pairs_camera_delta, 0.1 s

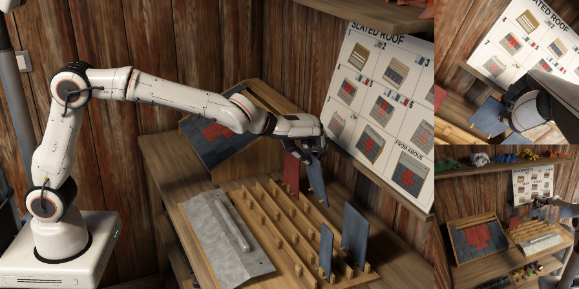R 268 37 1331, 42 75 52, 86 -51 5, 0, tips 22 55 176, 34 77 177, 10 77 177, -14 58 82, -30 58 74. Base. Camera 928, -4 -89 -46

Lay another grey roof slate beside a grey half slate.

position x=-38 y=-28 z=+27 rotation rx=-0.7 ry=+0.5 rz=-1.1 grip=-1 thumb thumb_x=+3 thumb_y=+26 thumb_z=-10 index index_x=-3 index_y=-11 index_z=-4 middle middle_x=-1 middle_y=-11 middle_z=-5 ring ring_x=-1 ring_y=+1 ring_z=-1 little little_x=+0 little_y=+1 little_z=-2 | base forward=+0 left=+0 turn_left=+0.0
